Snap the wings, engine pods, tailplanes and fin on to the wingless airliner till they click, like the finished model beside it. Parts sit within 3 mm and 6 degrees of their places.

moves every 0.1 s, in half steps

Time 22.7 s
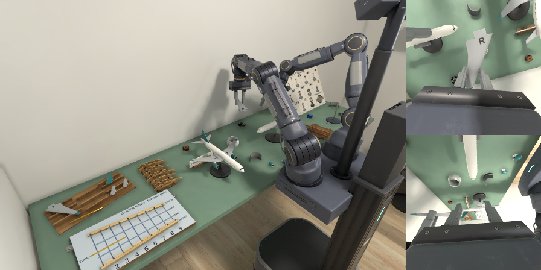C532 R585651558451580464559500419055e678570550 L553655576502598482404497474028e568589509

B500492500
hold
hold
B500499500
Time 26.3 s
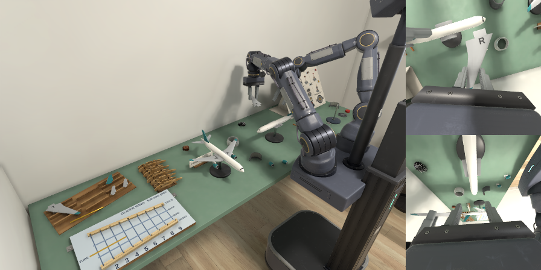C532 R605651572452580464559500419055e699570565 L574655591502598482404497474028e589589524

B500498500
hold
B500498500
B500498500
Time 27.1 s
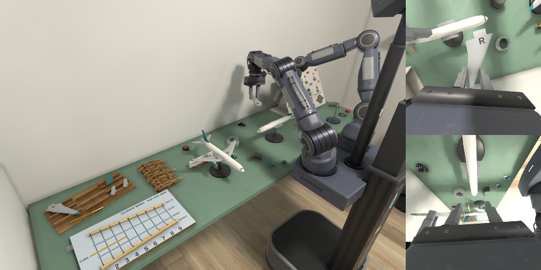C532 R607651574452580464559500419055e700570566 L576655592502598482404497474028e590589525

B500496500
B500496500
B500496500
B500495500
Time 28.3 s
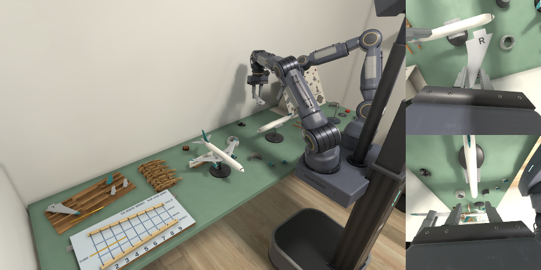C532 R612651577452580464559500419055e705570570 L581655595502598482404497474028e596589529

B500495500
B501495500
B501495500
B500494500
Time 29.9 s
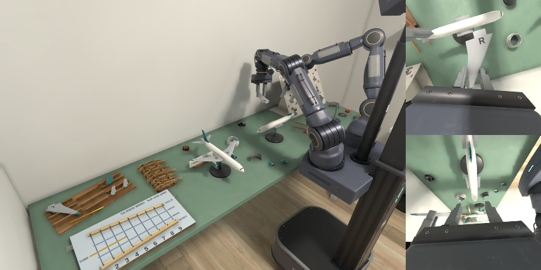C532 R618651582451580464559500419055e712570575 L587655600502598482404497474028e602589534

hold
B500498500
B500498500
hold
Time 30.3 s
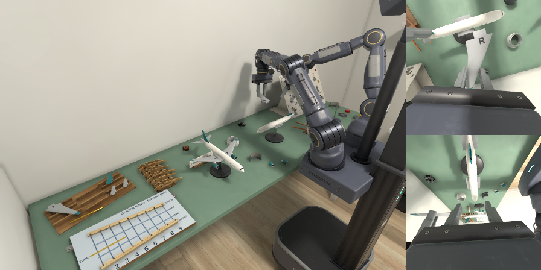C532 R619651582452580464559500419055e713570575 L588655601502598482404497474028e603589534

B500499500
hold
hold
B500499500
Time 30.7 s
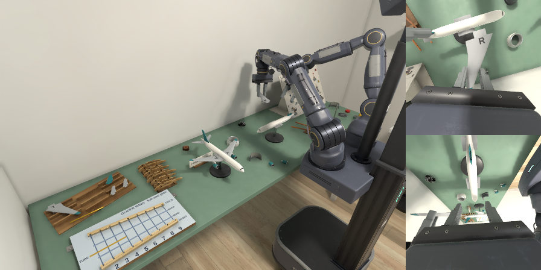C532 R619651583452580464559500419055e713570575 L588655601502598482404497474028e603589534

B500497500
B500494500
B500492500
B500491500
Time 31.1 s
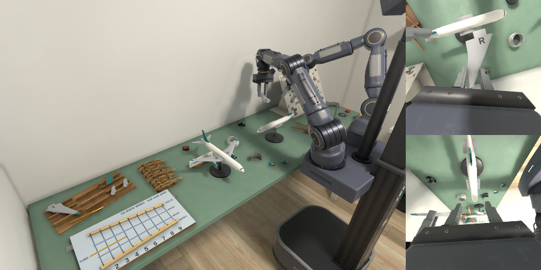C532 R621651584452580464559500419055e715570577 L590655602502598482404497474028e605589536

B500491500
B500491500
B500491500
B500492500
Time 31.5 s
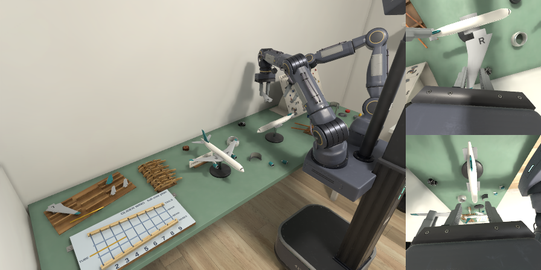C532 R624651586452580464559500419055e718570579 L593655604502598482404497474028e608589538

B500494500
hold
hold
hold
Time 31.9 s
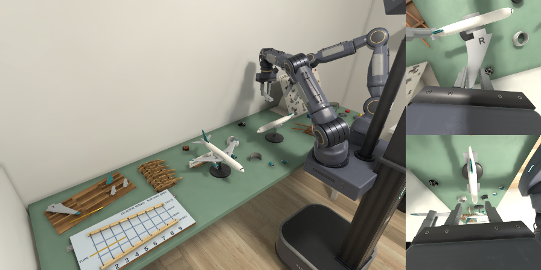C532 R626651587451580464559500419055e719570580 L594655605502598482404497474028e609589539

R500514496 L500512496
R500532496 L500530496
R498560496 L499558494
R497580494 L495578493
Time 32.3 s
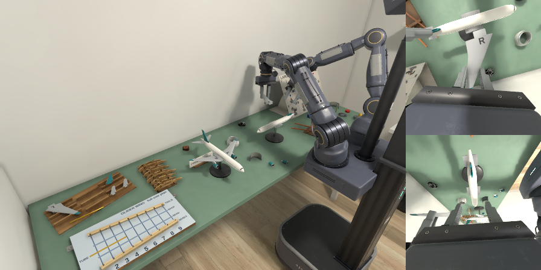C532 R625658586451580464559500419055e717572582 L594661605502598482404497474028e608590539

R497590494 L495586493500498498500
R497588494 L497586492
R499566494 L499564494
R501542494 L501540494
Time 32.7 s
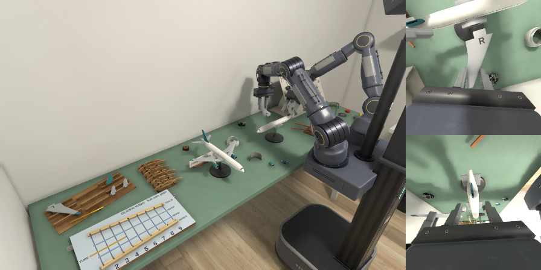C532 R624676586452580464559500419055e710578590 L593678604503598482404498473028e606594541

R500520496 L500518496
hold
hold
hold
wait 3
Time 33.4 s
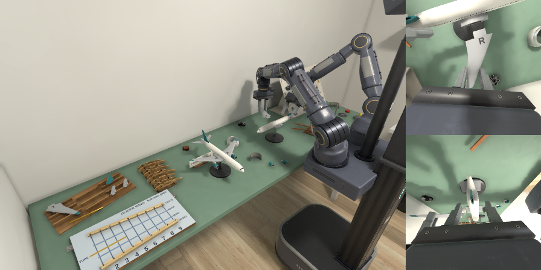C532 R624679585452580464559500419055e709579591 L593681603503598482404498473028e605595542

R494506495 L502504496500500500490
R489516491 L505512492
R481528484 L507518489
R478534482 L509520489500500502500
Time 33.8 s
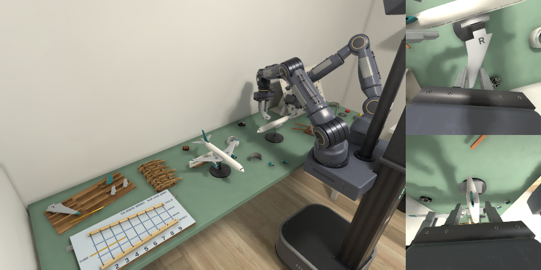C532 R622682584452580464559500419055e706581593 L594683602503598482404498473028e605595542

R481528484 L509516489
R489518489 L507508489
R497508494 L505502490
L505500492
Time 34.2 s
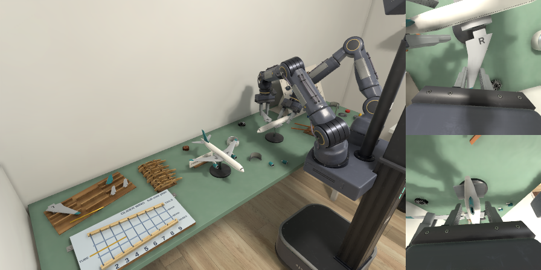C532 R619687582452580464559500419055e702584595 L595686601502598482404497473028e606594541

hold
hold
R500500498500500500460
R500500498502500500460
R500498500502500500460
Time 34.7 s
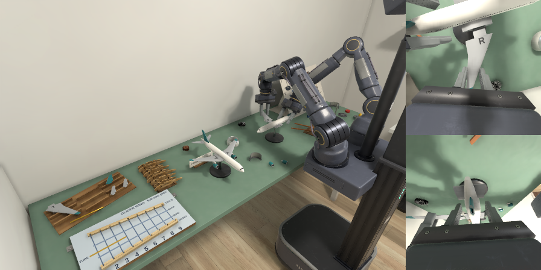C532 R619687582451580465559500419055e702584595 L596686600502598482404497473028e606594541

hold
hold
R500500498500500500460
R500500498500500500469
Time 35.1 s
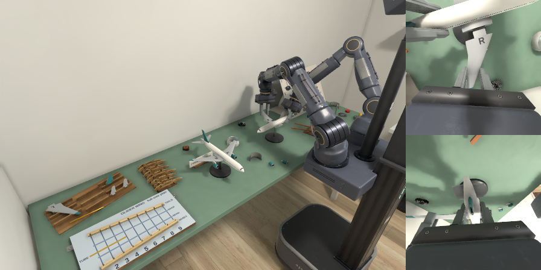C532 R619687582452580465559501419031e702584594 L596686600502598482404497473028e606594541

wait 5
L500498496
L503498494
L503498494500500502500
L503498492
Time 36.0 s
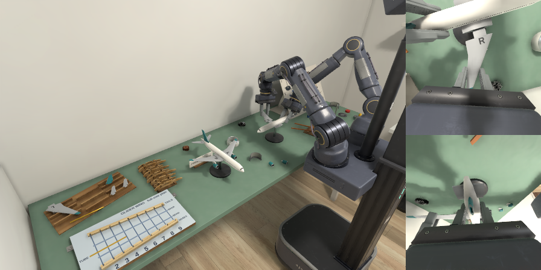C532 R619687582452580465559501419031e702584594 L596686600502598482404497473028e606593541

L505498492
L505498492
L505498494
L505500492
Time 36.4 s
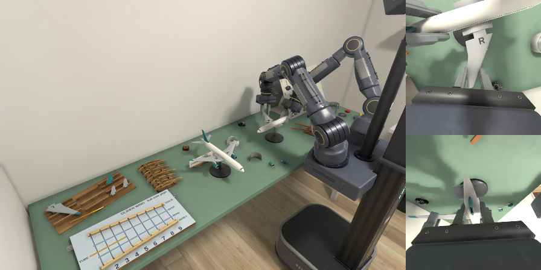C532 R619687582452580465559501420031e702584594 L596686599501598482404496473028e606592540

hold
hold
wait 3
L502498500
hold
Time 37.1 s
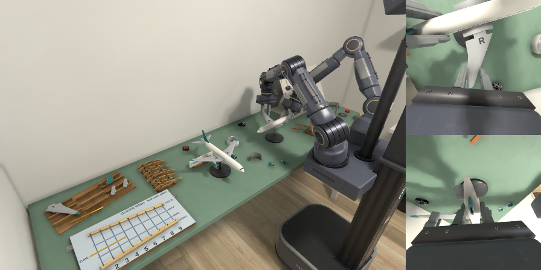C532 R619687582452580465559501419031e701584594 L597686598501598482404496473028e606592540

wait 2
R500500498500502500500 L502498496
R498498500500504500500 L505498494
R498498500500508500500 L507500491
R498498502500510500500 L507500489
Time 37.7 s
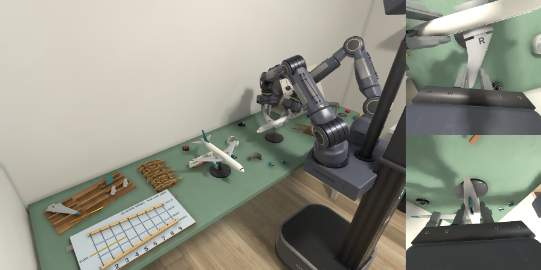C532 R619687582451580466558500418031e702583594 L597686597501598482404496473028e607591539

R498498504500510500500 L509500487
R495498506500510500500 L509500487
R495498508500512500500 L510500485
R495498508500514500500 L508500485
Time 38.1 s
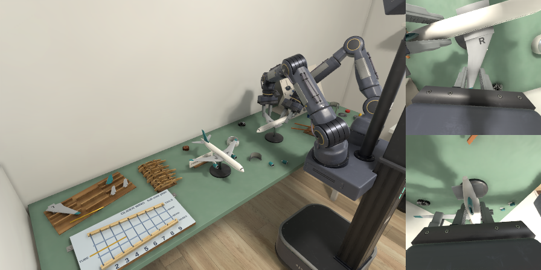C532 R619687581451580467556500417031e702583594 L598686597500599483403496475028e607590538

R495498508500510500500
R495498508500506502500 L505502490
R497498506502500502500 L502500496
R498498504502496502500 L502500500
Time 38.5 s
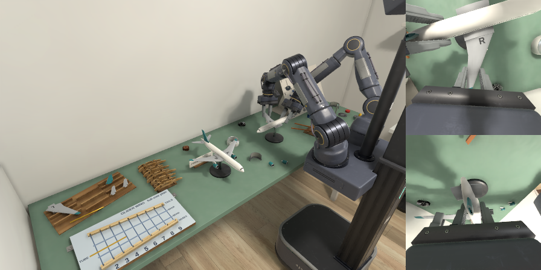C532 R619687581451580466556499417031e702583594 L598686596500598483404496474028e607590538

R500498502502494502500 L500498502
R500498500502494500500 L500498504
R500498498502496500500 L500498504
hold
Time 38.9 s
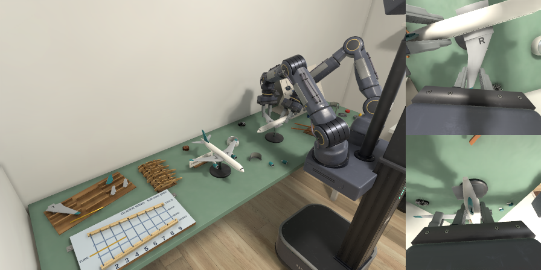C532 R619687582452580465558499419031e701584594 L598686597501598481404496473028e607591539

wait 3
L500498500
hold
hold
R500498496502498500524 L502498498502498500511
hold
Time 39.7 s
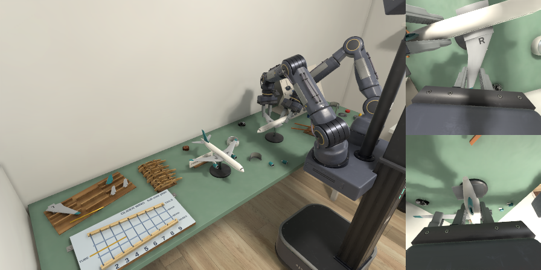C532 R619687582452580465558500419031e701584594 L598686597501598482404496473028e607591539

hold
L502498500
hold
hold
hold
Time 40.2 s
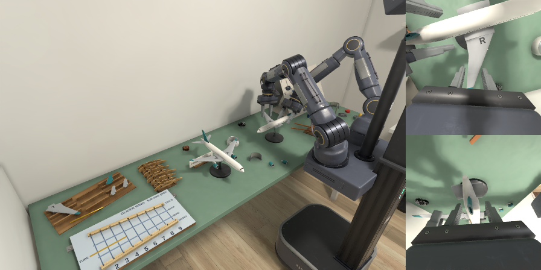C532 R619687582452580465559500419055e701583594 L598686597501598482404496473039e607591539

R504492502 L500490500
R510484505 L498480500500502500500
R521468512 L496462502500506500500
R530456517 L488448501502514498500
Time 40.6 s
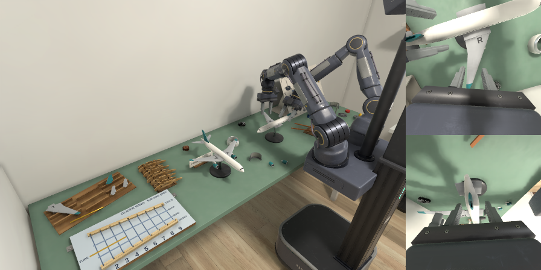C532 R622682584452580465559500419055e704581593 L597681598501598482403497476039e607590538

R540442526 L474428497504530496500
R547434529 L456418494506544497500
R553426531 L441410488508562497500
R557426532 L430408481508576497500
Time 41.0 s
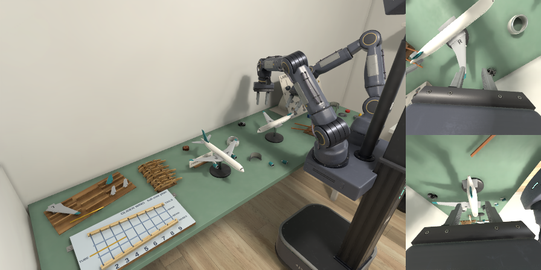C532 R632668590452580465559500419055e716575586 L587663596498599488401500513039e604585530

R553430531 L422414478508584499500
R544442524 L424434478506584501500
R532458519 L422456478506588503500
R521472510 L422480476506588505500
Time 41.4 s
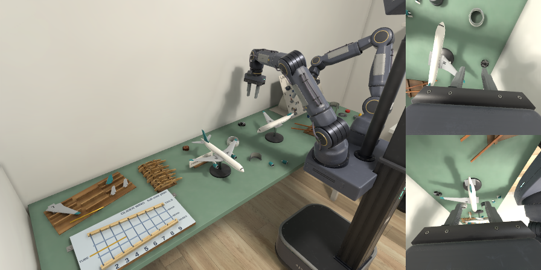C532 R641657595452580465559500419055e726570580 L570651592492600496427497569039e597582520

R510486505 L420500476503588506500
L420514474503588508500
L424520476501586510500
L424520476501588512500
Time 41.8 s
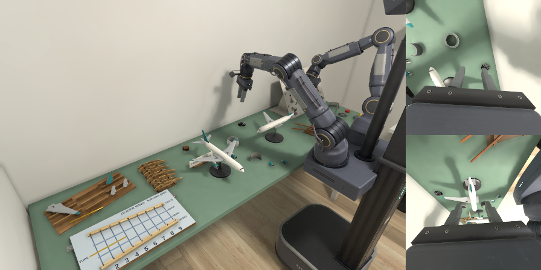C532 R641656596452580465559500419055e727570579 L553654587486599504483493598039e590583513

L424518476499588512500
L422518474497586514500
L430516477496578516500
R502498498 L444514480499564514500
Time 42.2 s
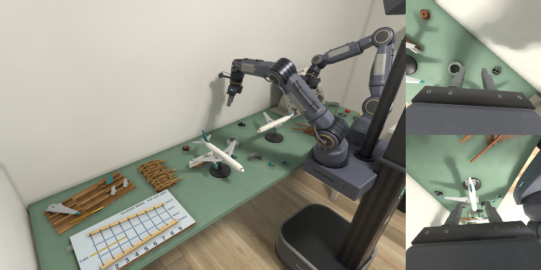C532 R641656596452580465559500419055e727570579 L538658582481597512541497591039e584586507

L459508486499548512500
L473504489497530508500
L488502497498514504500
L498500498500504502500
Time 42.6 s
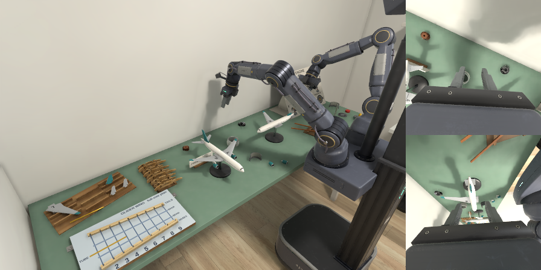C532 R641656596452580465559500419055e727570579 L532659581479597515558500581039e581588504

hold
hold
L502498498500500500500
hold
R502500500
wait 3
B498504500
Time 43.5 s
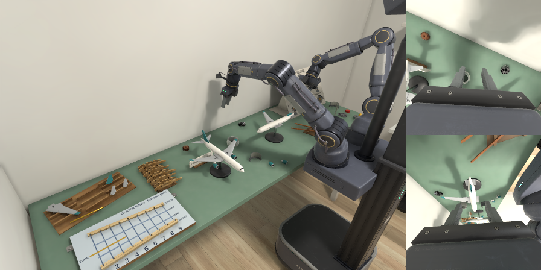C532 R642656596452580465559500419055e727570579 L533659581479597515558500581039e581588504

B494515500
B488530500
R497496492500500500500 B484542500
B482547500
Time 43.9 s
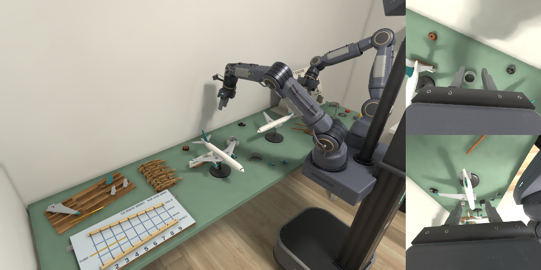C532 R635656586452580465559500419055e720570569 L526659571479597515558500581039e574587494

B483543500
B487532500
B493517501
B498506501
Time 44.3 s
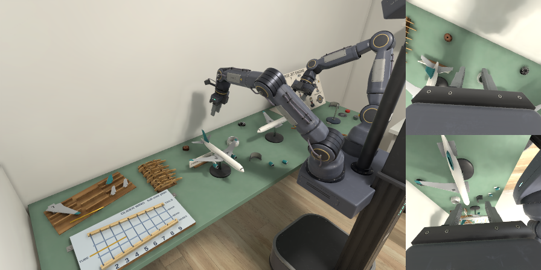C532 R626656573452580465559500419055e712570557 L517659557479597515558500581039e566588481

B500506501
B501512501
B501520502
B500527502
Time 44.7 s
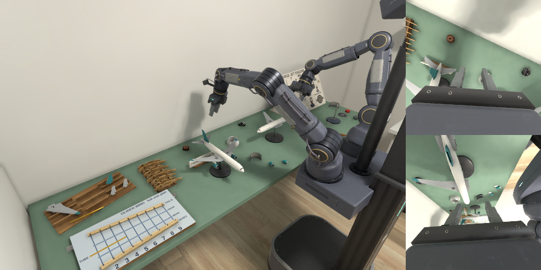C532 R622656571452580464559500419055e707570554 L514659555479597515558500582039e562588478

B500533502
B501537503
B501543504
B501548504
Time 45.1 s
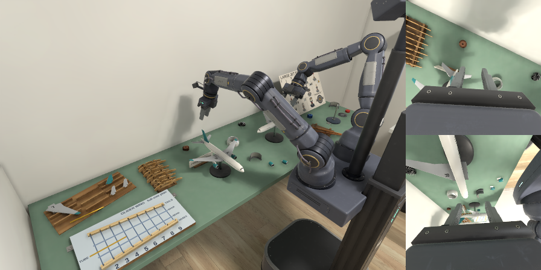C532 R608656562452580464560500420055e694570546 L500659545479597514557500582039e549588468

B500553504
B500559505
B501562506
B501565506
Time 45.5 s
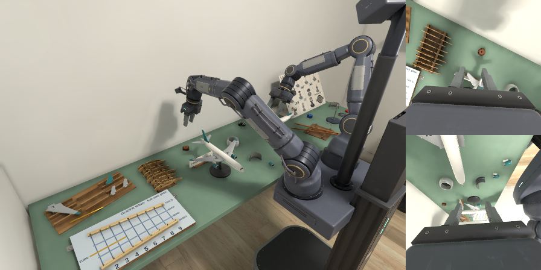C532 R587656547453580463561500421055e673570532 L479659528479597514556500583039e529587453

B501568506
B501570506
L500498498 B501571506
B500574507
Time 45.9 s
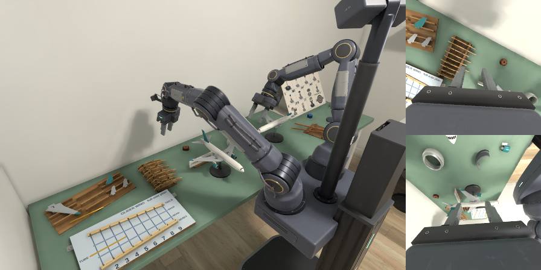C532 R561656529453580463563500422055e647570515 L453659508478597514554500584039e505588433

B500574507
B501576507
B501574506
R502500500 B501573506
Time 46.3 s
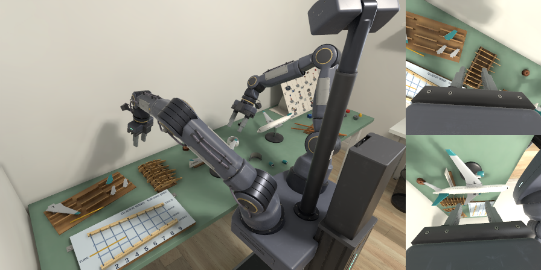C532 R534656508454580462564500423055e620570497 L426659486478597513553500585039e479588412

B501572506
B501571506
B501567506
B501565506
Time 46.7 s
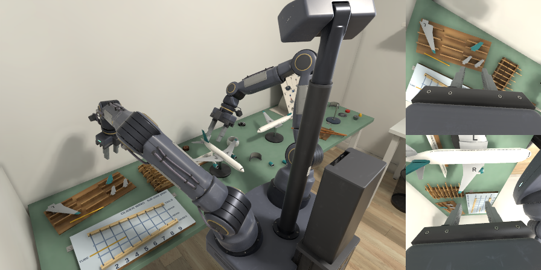C532 R508656489455580461566500424055e595570479 L401659464478597513551500586039e456588392

B500562506
B500557505
B501552504
B501548504
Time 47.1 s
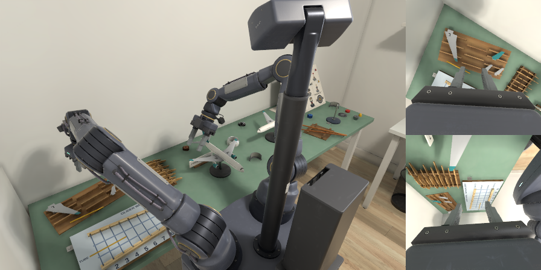C532 R488656472456580460567500425055e574570463 L381659446478597513550500587039e437588374

B501543504
B500538504
B500531503
B500526502
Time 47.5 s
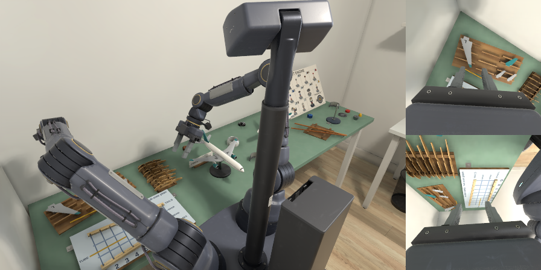C532 R474656461456580460567500426055e561570453 L367659433478597513549500587039e424588363

B501520501
B500513501
B500507501
hold
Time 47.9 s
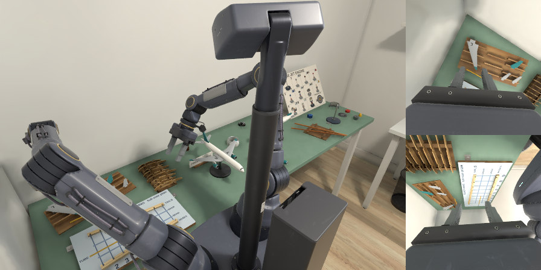C532 R469656457456580460568500426055e556570449 L362659429478597512549500587039e419588358

hold
hold
hold
L502500498
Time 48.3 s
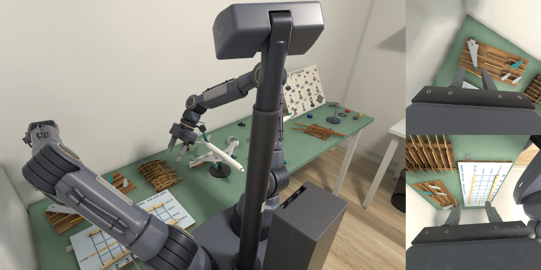C532 R469656457456580460568500426055e556570449 L362659429478597512549500587039e419588358

L502514500
L500532502
L498558504
L498584504500502500500
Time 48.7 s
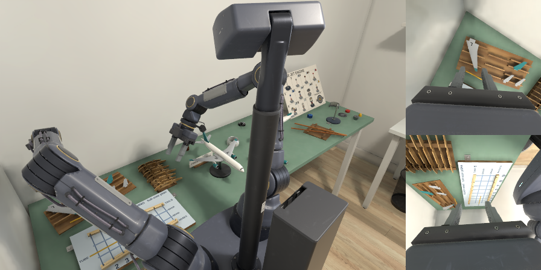C532 R469656457456580460568500426055e556570449 L362668430478597512549500587039e418590359

L497608506
L497620508500502500500
L497614508
L497596506502502502500
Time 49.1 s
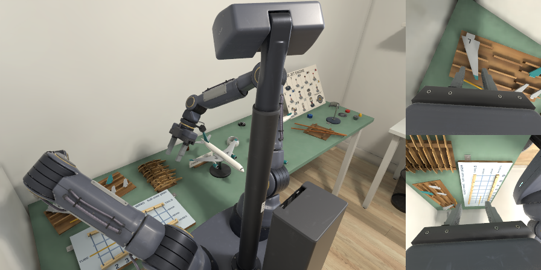C532 R469656457456580460568500426055e556570449 L361693432478597512550500587039e412599364

L500570502
L502544502
L500518500
hold
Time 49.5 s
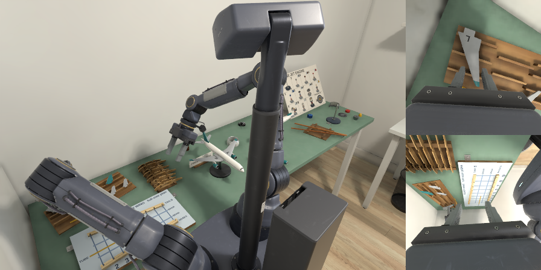C532 R469656457456580460568500426055e556570449 L361701432477597513550500586039e409604367

L502498500
hold
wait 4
L500500498
L500504500
